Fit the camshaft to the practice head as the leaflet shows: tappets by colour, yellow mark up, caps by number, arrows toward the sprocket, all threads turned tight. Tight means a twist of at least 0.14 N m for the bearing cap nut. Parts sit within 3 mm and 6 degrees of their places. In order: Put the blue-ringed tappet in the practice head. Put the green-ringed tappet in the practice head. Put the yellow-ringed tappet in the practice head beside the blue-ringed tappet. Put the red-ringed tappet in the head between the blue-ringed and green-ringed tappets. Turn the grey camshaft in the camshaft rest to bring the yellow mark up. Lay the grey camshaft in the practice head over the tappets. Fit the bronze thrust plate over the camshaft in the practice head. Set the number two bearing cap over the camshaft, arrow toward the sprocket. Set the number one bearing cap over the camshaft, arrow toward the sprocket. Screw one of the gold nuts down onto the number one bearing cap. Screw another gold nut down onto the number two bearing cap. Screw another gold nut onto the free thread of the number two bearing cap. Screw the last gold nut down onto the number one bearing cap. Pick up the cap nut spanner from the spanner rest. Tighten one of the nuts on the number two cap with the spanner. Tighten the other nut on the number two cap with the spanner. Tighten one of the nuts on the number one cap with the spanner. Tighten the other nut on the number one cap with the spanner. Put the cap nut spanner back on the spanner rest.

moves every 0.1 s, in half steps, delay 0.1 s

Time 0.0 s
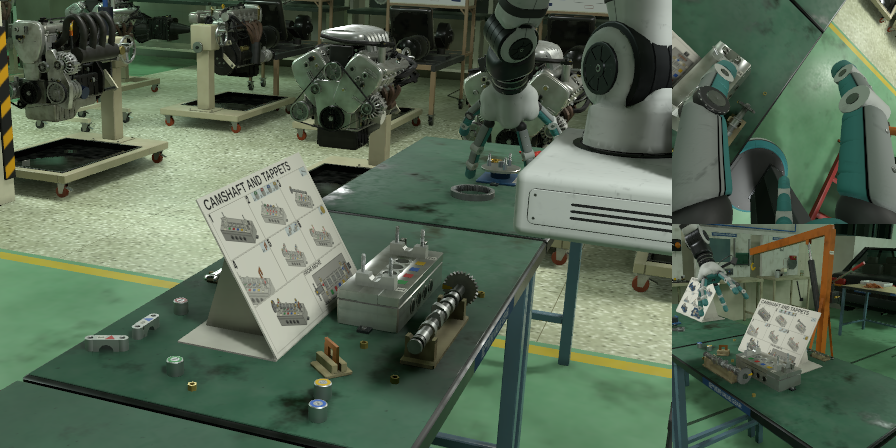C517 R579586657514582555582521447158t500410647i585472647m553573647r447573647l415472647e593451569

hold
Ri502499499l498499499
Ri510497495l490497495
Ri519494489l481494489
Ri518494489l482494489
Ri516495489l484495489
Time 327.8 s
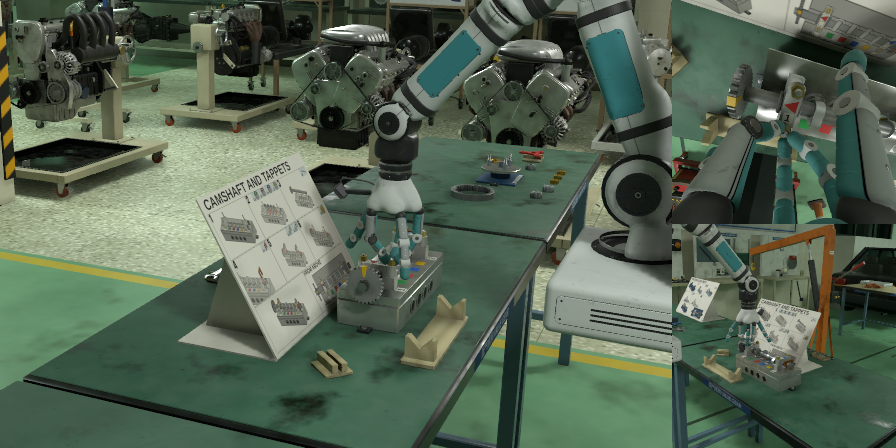C517 R529638651500600500591500542008t500488646i596469643m506510645r494510646l411471645e596507617

R503502499500600500500t500503499i506498496m497499499r502495498l497499498
R502504501500566500500t500501500i507498495m501498500r503499500l494498497
R502506501500526500500
Rt500502498m499497498r503498498
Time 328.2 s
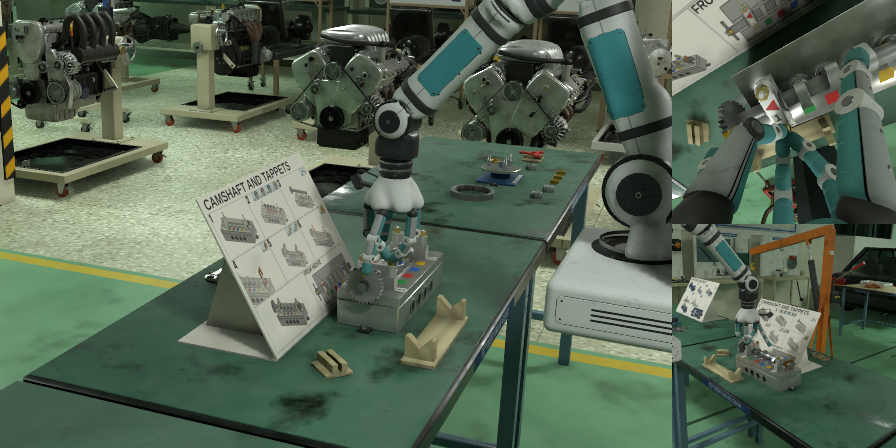C517 R529637651500600500597500477001t500492644i598468641m505508645r494506644l409470644e596507617

hold
R501500503500500500500t500504497i503499498m498496497r503497497l502501501
hold
Rt500505498i501499499l503501502
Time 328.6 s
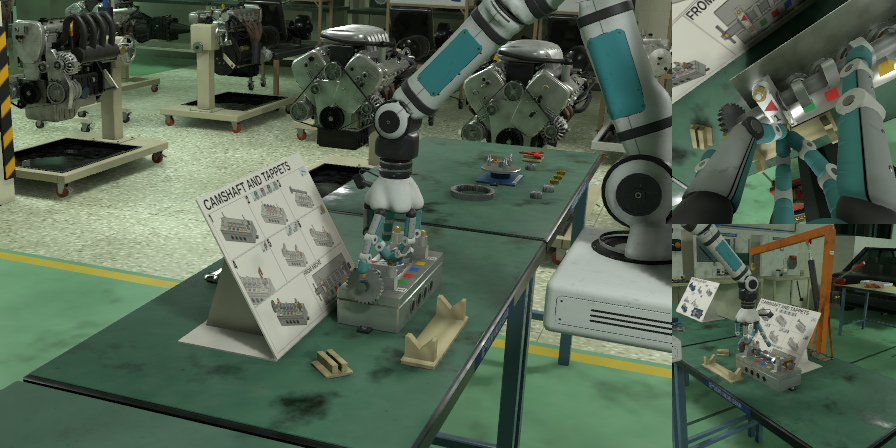C517 R529637651500600500597500474001t500492644i599468640m505508644r494506644l406469643e596507617

Rl503501501
R502498501500500500500l503501501
Ri498501501
Ri497501502
Ri497501502
Ri497501502
R504502501t500503498i499500500m499497498r502498498l498499499
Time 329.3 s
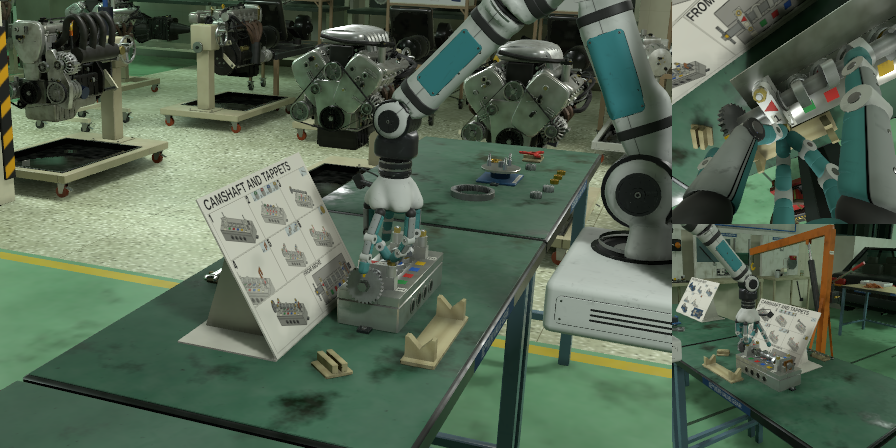C517 R528637651500600500597500474001t500493644i597468642m506508644r494506644l411471645e596507617

R504504501500496500500t500496500i507498495m503502500r498503500l490497494
R504506501t500489502i510497493m507507502r493508502l484495490
Rt500487503i512496491m508509503r492510503l482494488
R502490501t500486504i510497491r493510503l485495489
R502462501t500493502i508497493r497505501
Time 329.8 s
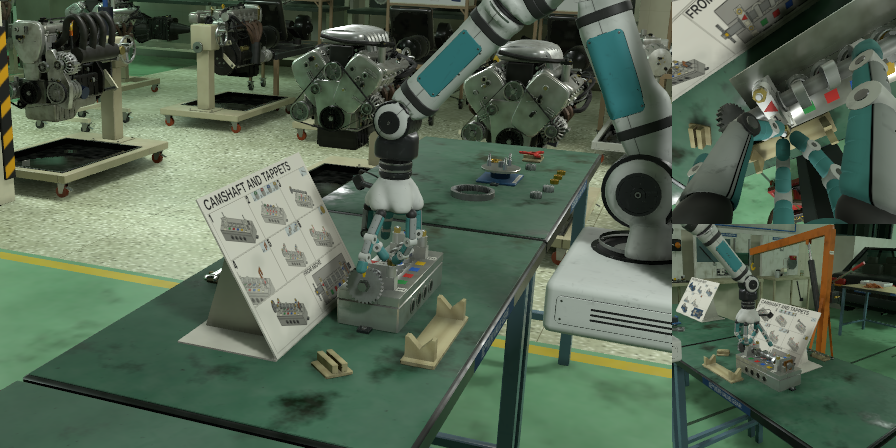C517 R529638651500600500597500476017t500484645i605466636m511513646r489512645l396466636e596507617

R495432507502488505500t500499500m500501500
R483414517508468512500t500501500i503499498r501500500
R471412527515446516500
R461420535521428518500
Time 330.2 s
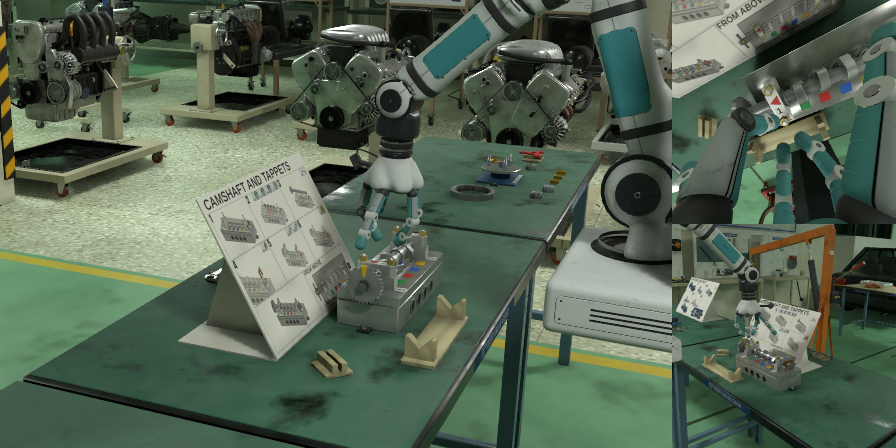C517 R527625653496600503599504487027t500479647i613463629m513516647r487517647l388463629e603504613

R458430540525420518500m499500500
R455432541530418517500
R454434543534418513500r501500500
R454436543535418509500
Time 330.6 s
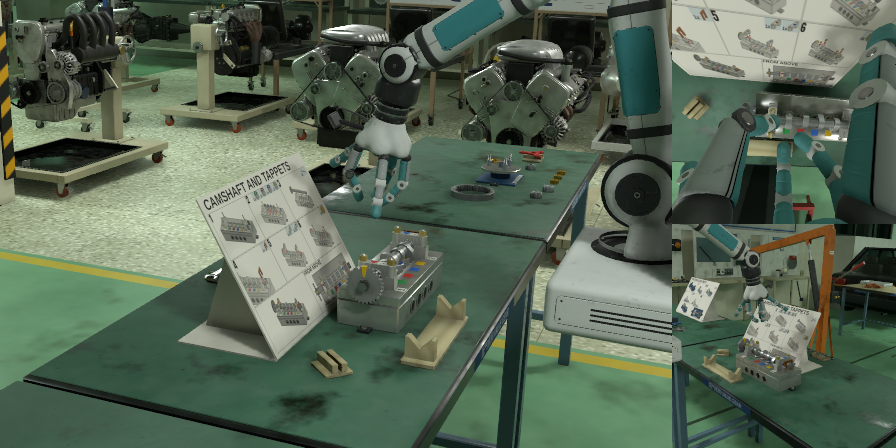C517 R517610661478597513589514543026t500479647i612463630m512517647r487517647l388463629e610502610

R452436542537418503500
R452438542539420499500
R452444544539420493500
R451448546536420488500
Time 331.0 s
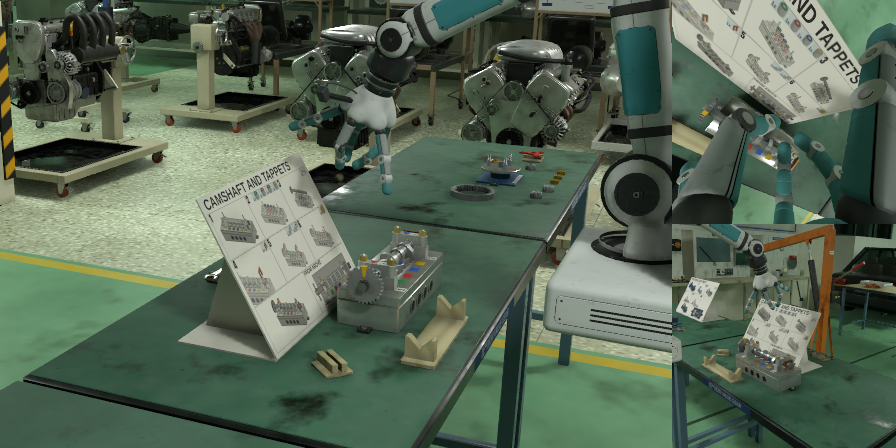C517 R506596670465591521547498588026t500479647i612463630m512517647r488517647l388463629e611502610

R451454546536420483500
R449462545537420482500
R450468543536420479500
R450472543532420476500
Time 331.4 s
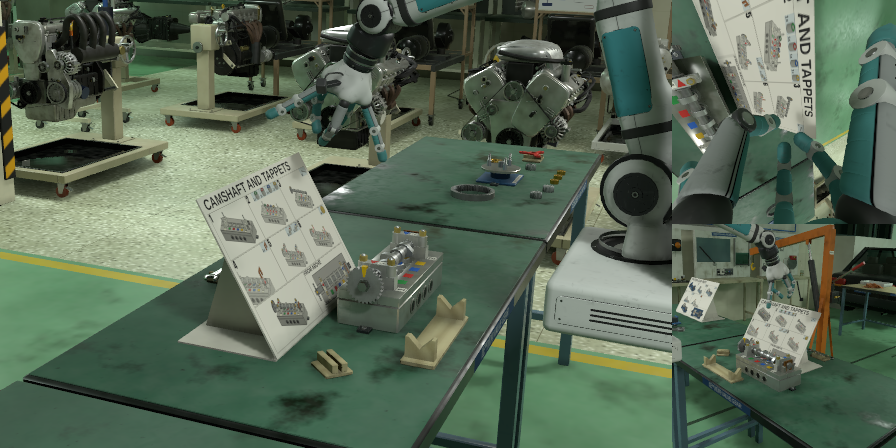C517 R494586680462589523488470595026t500479647i612463630m512517647r488517647l388463629e603504615

R451476546531420475500
R451480546530420477500
R455484541527426478500
R462488533522438480500
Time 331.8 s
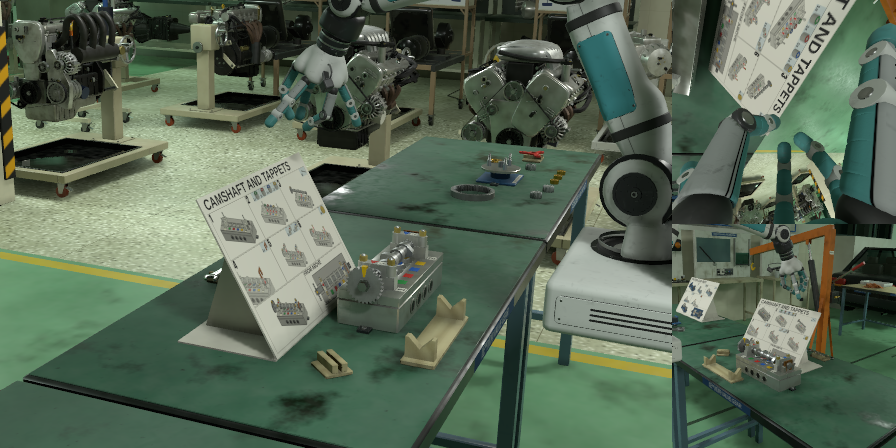C517 R483581689465591522433459562026t500479647i612463630m512517647r488517647l388463629e591510623

R475492521513458488500
R492494510506482496500
hold
hold
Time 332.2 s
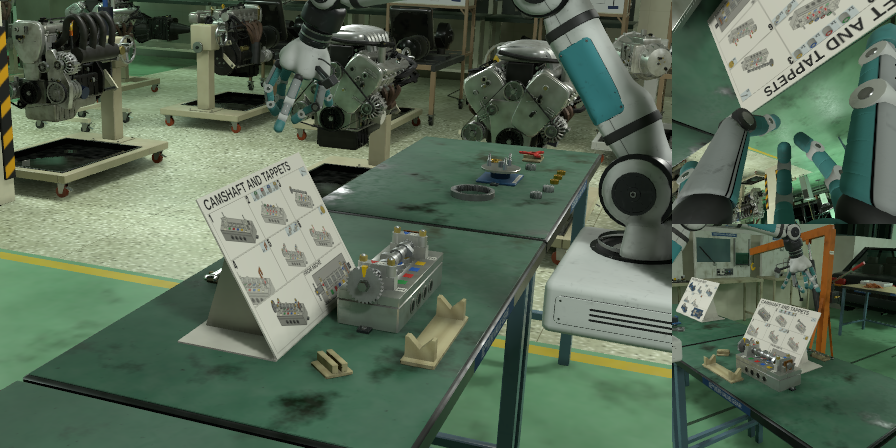C517 R477580694467592521414462533026t500479647i612463630m512517647r488517647l388463629e584514628

R503500499500500500500
B503500500
B511501500
R500498500 B522501500
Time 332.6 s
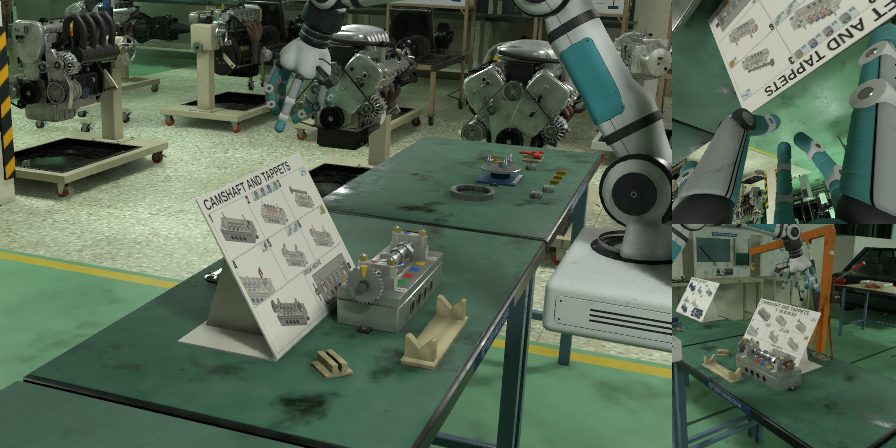C517 R477580694467592521414462532026t500479647i612463630m512517647r488517647l388463629e584514628

B532501500
B539502500
B543502500
B544502500
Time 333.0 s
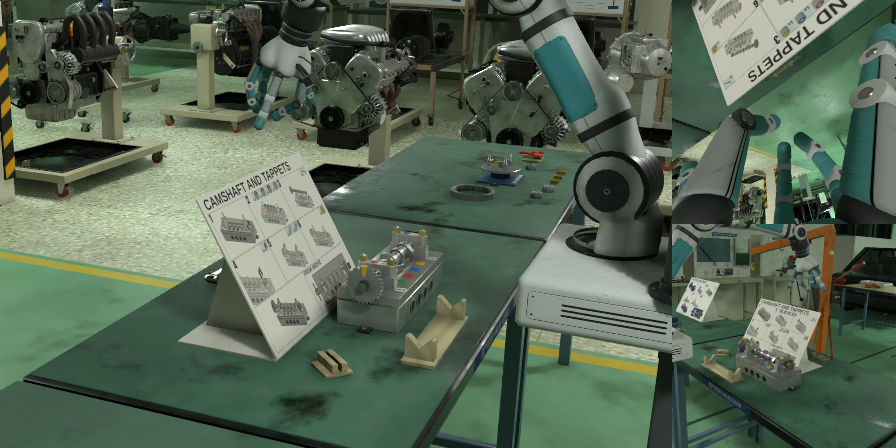C517 R465580698467592521414462533025t500479647i612463630m512517647r488517647l388463629e572514632

B540502500
B533502500
B524501500
B513501500
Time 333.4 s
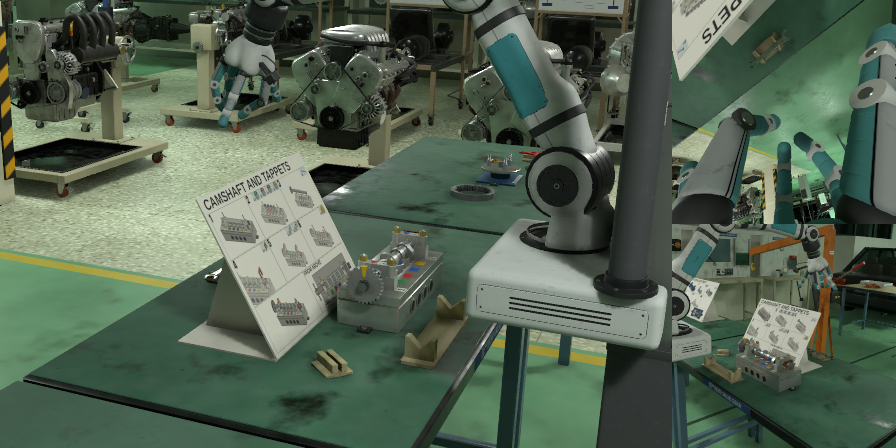C517 R449580704467592521413462533025t500479647i612463630m512517647r488517647l388463629e557514637

hold
hold
hold
hold
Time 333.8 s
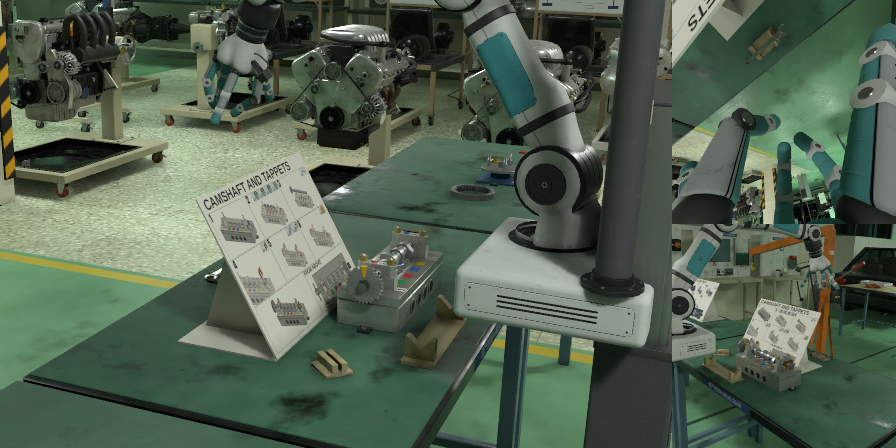C517 R447579705467592521414462533025t500479647i612463630m512517647r488517647l388463629e554514638

hold
hold
hold
R502502501
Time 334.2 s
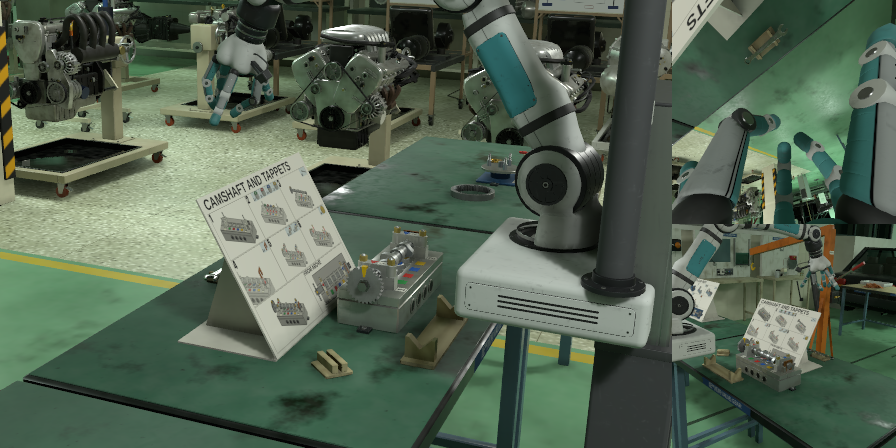C517 R446580705467592521414462533025t500479647i612463630m512517647r488517647l388463629e553514639

R488524508497500497500
R474550518495500492500
R460578528493500489500
R453596529492500486500
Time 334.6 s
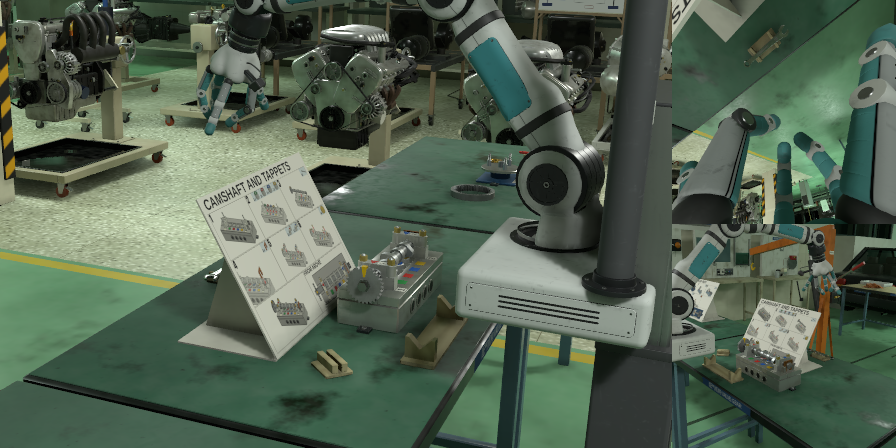C517 R442587708471594518412466534025t500479647i612463630m512517647r488517647l388463629e549518642

R458608527489500483500
R466614522488500481500
R483618511488498481500
R503620499488498481500
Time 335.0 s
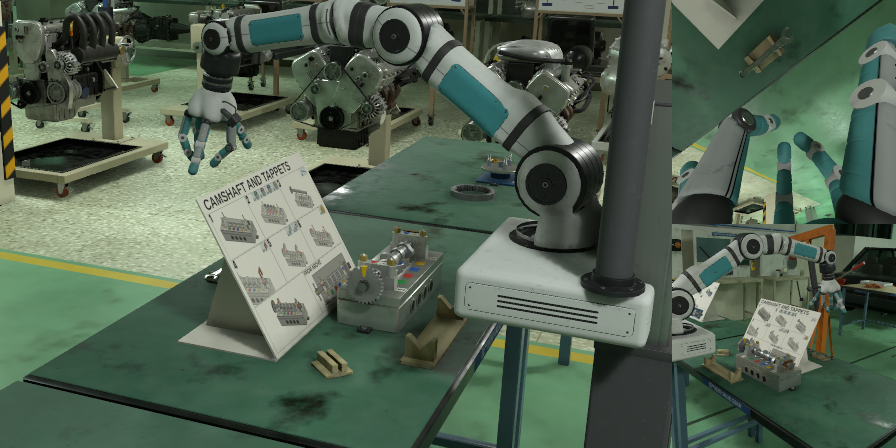C517 R434611713484598510408481536025t500479647i612463630m512517647r488517647l388463629e532538652

R522616487489500483500
R536612477490500486500
R545604472493500489500
R546596472495500492500
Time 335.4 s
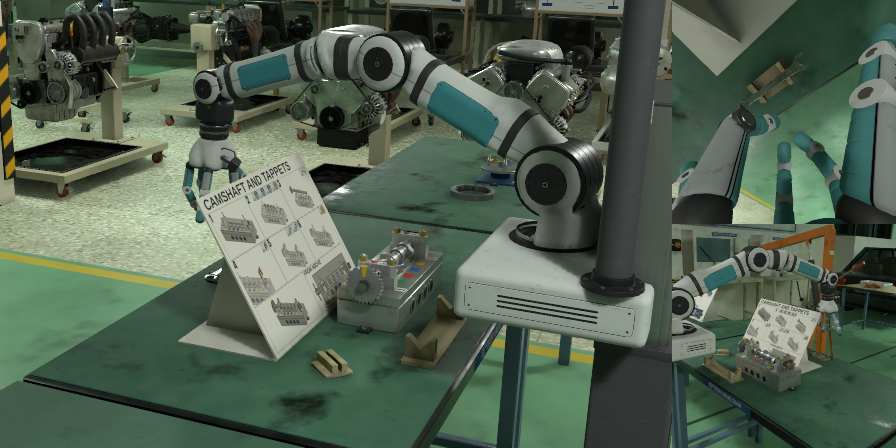C517 R439637709497600502407496536025t500479647i612463630m512517647r488517647l388463629e526550656

R536576479
R522556487497500497500
R511528493
hold
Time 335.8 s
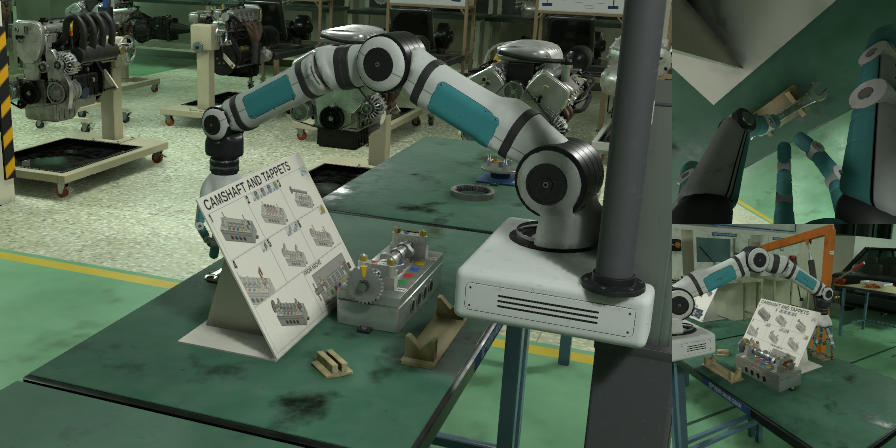C517 R445652705500600500407500536025t500479647i612463630m512517647r488517647l388463629e526550656

hold
hold
hold
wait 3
R499514502
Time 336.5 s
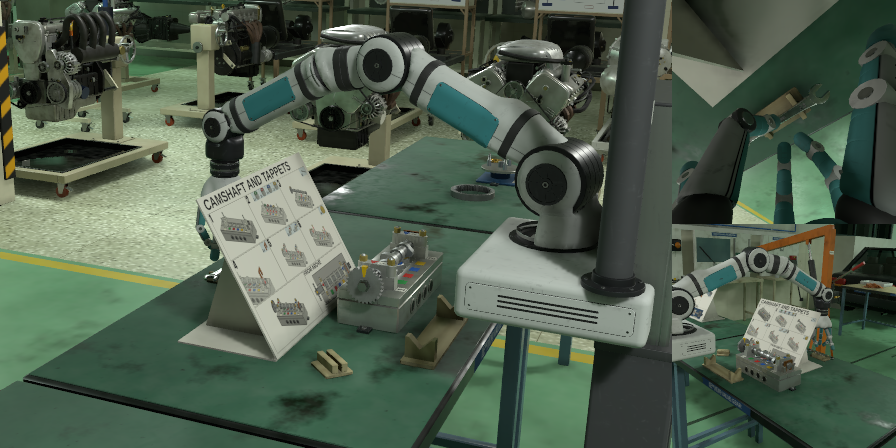C517 R445652705500600500407500536025t500479647i612463630m512517647r488517647l388463629e526550656

R498530506502498501500
R499540504
R499536502499498502500
R502532501
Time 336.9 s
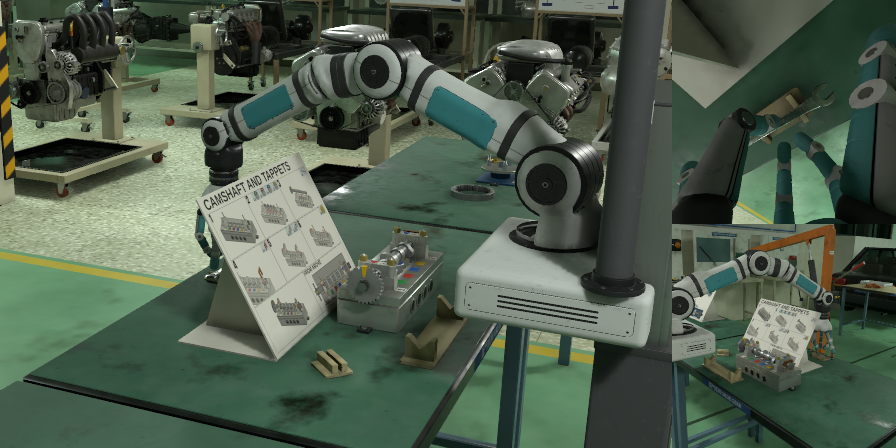C517 R445658706500600500406500535025t500479647i612463630m512517647r488517647l388463629e524554657

R502528501
R502516501
hold
hold
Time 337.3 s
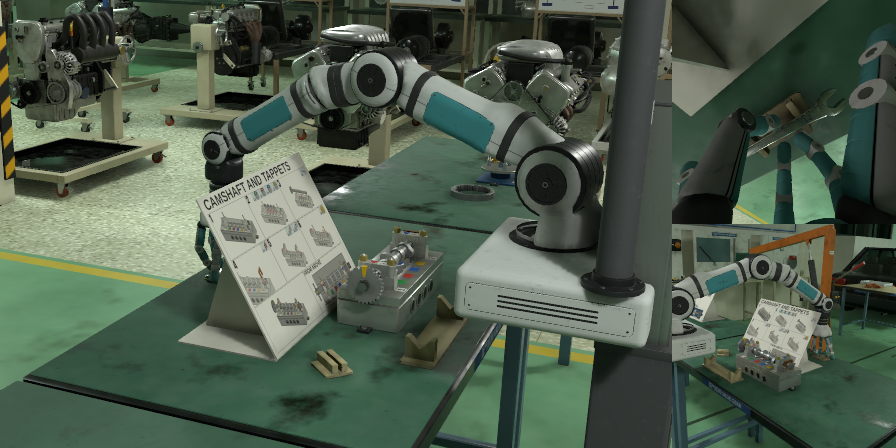C517 R445664706500600500406500535025t500479647i612463630m512517647r488517647l388463629e523557657

hold
Rt500504500m498497500r502497500
Rt500505500m497496500r503496500
Rt500505500m497496500r503496500
Rt500506500m497496500r503495500
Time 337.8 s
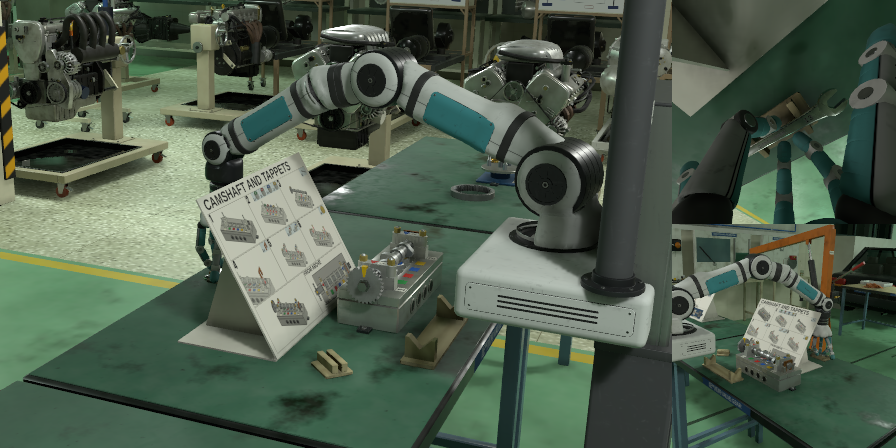C517 R445664706500600500406500535021t500482647i612463630m511515647r489515647l388463629e523557657

Rt500506500m497496500r503495500
Rt500500499m500499500r503495500
Rt500506496m497495497r503496497
Rt500516490i498501502m492488492r507489492l504502504
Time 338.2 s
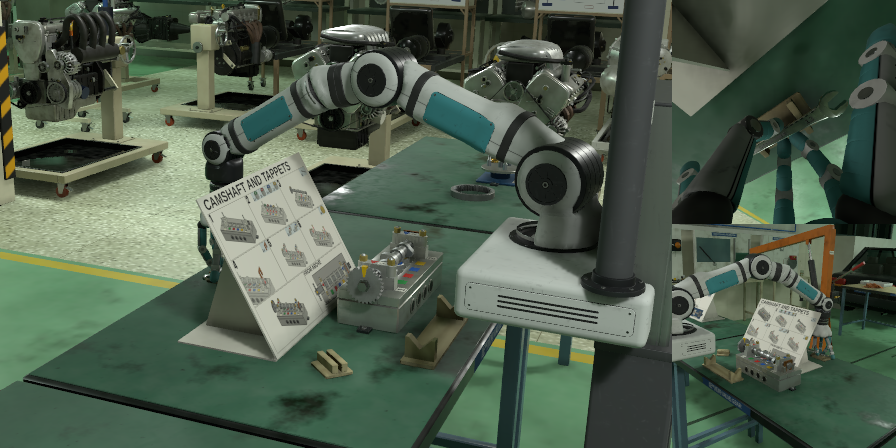C517 R445664706500600500406500535014t500485648i612463630m509512648r492511648l388463629e523557657

R503498499t500525484i495502504m488483487r511484486l506502505
Rt500526482i493503506m488482485r512482485l506502505
Rt500525483i493502506m489482486l506502505
Ri496501503r510482486l506502505
